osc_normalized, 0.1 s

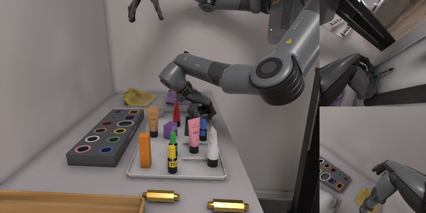R 602 -70 1176, 0 0 -100, 100 0 0, 96, tips 17 -13 122, 29 106 123, 6 107 125, -18 107 121. L 388 30 788, -1 -22 -98, 94 32 -8, 4, tips 18 -32 107, 25 -62 108, 6 -44 75, -13 -40 67. Camera 428 842 1108, 14 -94 -31, -99 -13 -4

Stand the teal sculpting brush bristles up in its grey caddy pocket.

[0.000, 0.000, 0.000, 0.000, 0.000, 0.000, -1.00, 0.000, 0.000, 0.000, 0.000, 0.000, 0.000, 0.000, 0.000, 0.000, 0.000, 0.000, 0.000, 0.000, 0.000, 0.000, 0.000, 0.000, 0.000, 1.00, 0.000, 0.000, 0.000, 0.000, 0.000, 0.000, 0.000, 0.000, 0.000, 0.000, 0.000, 0.000]
